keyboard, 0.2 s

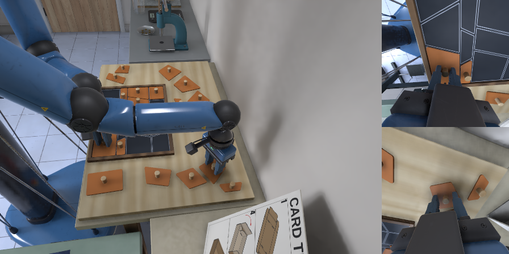R 109 643 422, 0 100 0, 58 0 -81, 35. L -248 637 499, 1 100 0, 99 -1 -13, 22. Base. Camera 682, 4 74 67, 100 -6 0

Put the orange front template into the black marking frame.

R> r1 x35 L> z13
